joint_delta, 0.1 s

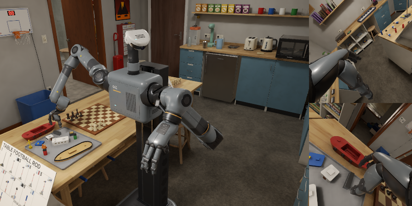R joints 46 124 -102 115 -137 41 -56, 224 -615 83, 1 -1 -100, 12 -99 1, 47, tips 17 3 124, 27 87 125, 6 44 75, -13 40 67. L joints -4 61 43 132 74 -103 20, 417 441 404, 0 0 -100, -100 0 0, 96, tips 17 13 122, 29 -106 123, 6 -107 125, -18 -107 121. Torso joints 715. Base. Camera 938 838 914, -72 -56 -42, -62 79 0

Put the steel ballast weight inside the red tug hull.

R493466488489468504545499t499500500i500502500m500500500r500500500 L499499501500500500499500 B500500500
